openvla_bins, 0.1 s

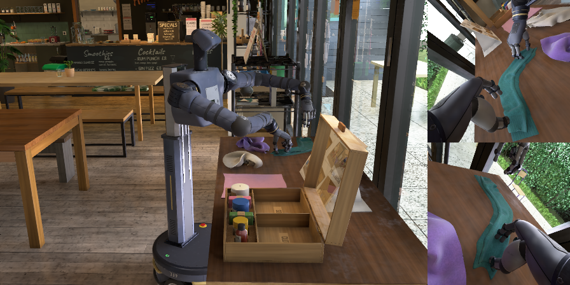R 364 44 2277, 4 95 31, 93 -15 35, 40, tips 15 19 124, 24 75 125, 6 75 125, -10 40 66, -21 39 60. L 523 -109 2445, 1 96 30, -4 -29 95, 50, tips 15 -14 125, 24 -79 125, 6 -80 126, -10 -40 66, -21 -39 60. Base. Camera 743, -2 -95 -30

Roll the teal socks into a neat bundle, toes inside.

128 128 128 128 128 128 96 128 131 128 128 125 128 128 125 128 128 128 128 128 128 128 128 128 128 128 128 128 133 128 128 128 128 128 128 128 128 128 128 128 128 128 128 128 128 128 128
